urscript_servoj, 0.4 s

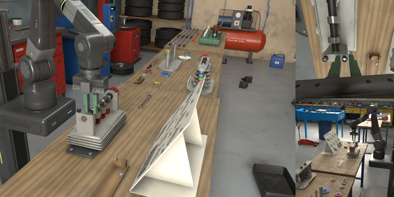R joints 21 26 95 0 59 66, 432 -212 983, -1 1 -100, 100 6 -1, 19. Torso joints 445. Base. Camera 840 -980 1400, -24 89 -40, 96 28 5
servoj([0.3657, 0.4472, 1.6628, 0.0038, 1.0379, 1.1462])
rq_move(211)
set_torso([0.445])
set_base([0.000, 0.000, 0.0000])

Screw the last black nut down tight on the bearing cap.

servoj([0.3640, 0.4477, 1.6644, -0.0016, 1.0360, 0.1943])
